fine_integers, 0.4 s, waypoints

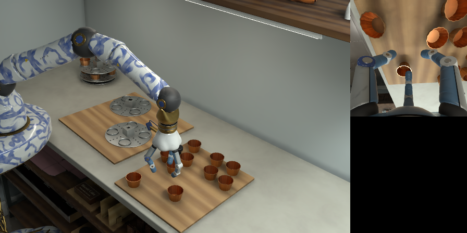R 338 -520 84, 0 1 -100, 83 -56 0, 61, tips 0 -38 147, 34 19 147, -33 19 146. Base. Camera -442 -1293 917, 63 60 -50, 70 -71 4
33848,-51950,8405,-27671,-14707,-154,6076,0,-3846,14673,3352,1902,14702,-3293,1921,14627,0,0,0

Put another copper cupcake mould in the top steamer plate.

31878,-58621,7135,-27636,-14863,0,6043,0,-3806,14677,3341,1905,14708,-3300,1933,14622,2,-6,-1
